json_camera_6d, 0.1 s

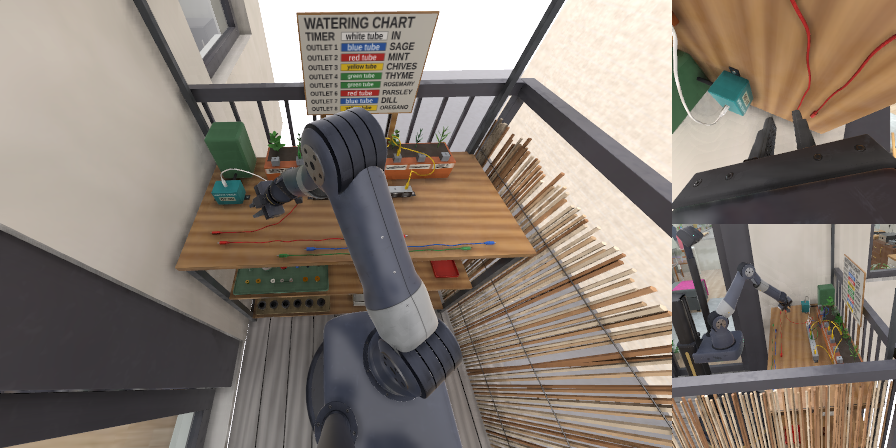R -275 -48 766, -70 29 66, 36 93 -3, 26. Base. Camera 697, 0 -58 -81
{"arm": {"position": [-0.275, -0.048, 0.766], "rotation": [0.618, -0.220, 0.754, 0.364, 0.931, -0.027], "gripper": 0.026}, "base": [0.000, 0.000, 0.000]}

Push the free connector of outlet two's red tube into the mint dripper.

{"arm": {"position": [-0.326, -0.032, 0.771], "rotation": [0.668, 0.072, 0.740, 0.220, 0.932, -0.288], "gripper": 0.026}, "base": [0.000, 0.000, 0.000]}
